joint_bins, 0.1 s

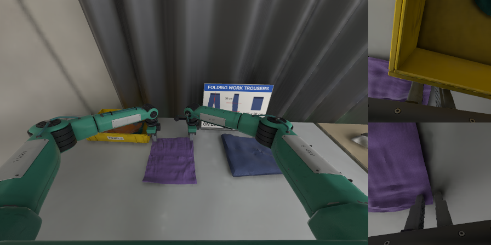R joints 76 14 -93 66 -98 81 -37, 674 -46 13, -5 0 -100, 100 1 -5, 17. L joints 78 31 -95 76 84 -78 -43, 667 186 13, -5 0 -100, 100 0 -5, 17. Torso joints 630. Base. Head 0 42. Camera 138 0 628, 74 0 -67, 0 -100 0

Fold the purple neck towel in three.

128 128 128 129 128 128 128 30 128 128 128 128 128 128 128 30 128 128 128 128 128 128
